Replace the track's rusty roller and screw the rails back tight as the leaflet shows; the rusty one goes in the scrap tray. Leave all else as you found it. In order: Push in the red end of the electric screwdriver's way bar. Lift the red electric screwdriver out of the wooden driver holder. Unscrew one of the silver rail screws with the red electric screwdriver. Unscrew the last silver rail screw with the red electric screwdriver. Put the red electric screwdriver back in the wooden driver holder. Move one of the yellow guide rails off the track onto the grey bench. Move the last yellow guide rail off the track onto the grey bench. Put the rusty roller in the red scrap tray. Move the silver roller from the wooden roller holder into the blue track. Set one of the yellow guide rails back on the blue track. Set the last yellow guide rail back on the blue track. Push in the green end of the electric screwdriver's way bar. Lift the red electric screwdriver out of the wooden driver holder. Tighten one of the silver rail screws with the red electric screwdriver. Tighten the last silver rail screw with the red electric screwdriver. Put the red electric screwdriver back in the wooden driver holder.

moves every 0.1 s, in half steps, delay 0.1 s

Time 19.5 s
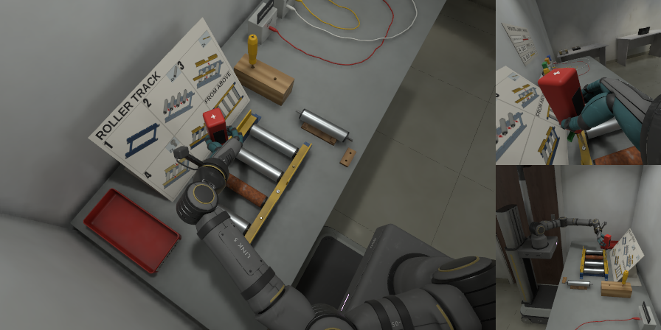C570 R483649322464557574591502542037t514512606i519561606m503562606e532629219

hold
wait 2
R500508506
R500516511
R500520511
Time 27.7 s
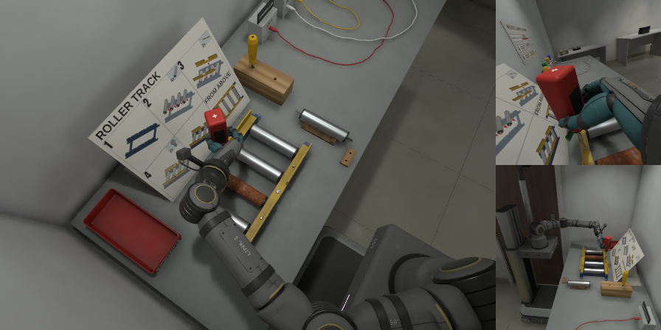C570 R483652323464556575591502542037t518512606i520561606m504561606e532631220

hold
hold
hold
hold
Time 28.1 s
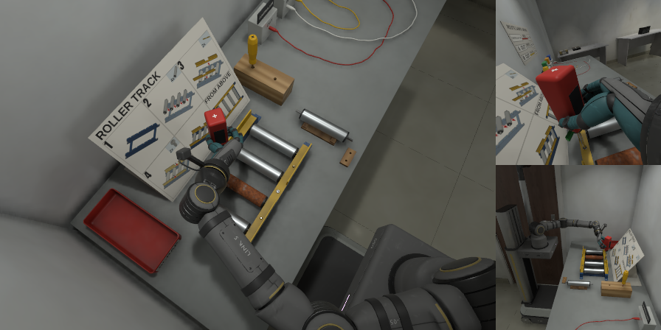C570 R483652323464556575591502542037t518512606i520561606m504561606e532631220

hold
hold
hold
hold
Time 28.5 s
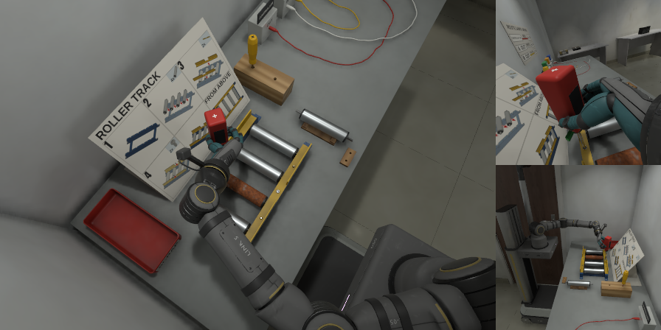C570 R483652323464556575591502542037t518512606i520561606m504561606e532631220

hold
hold
hold
hold
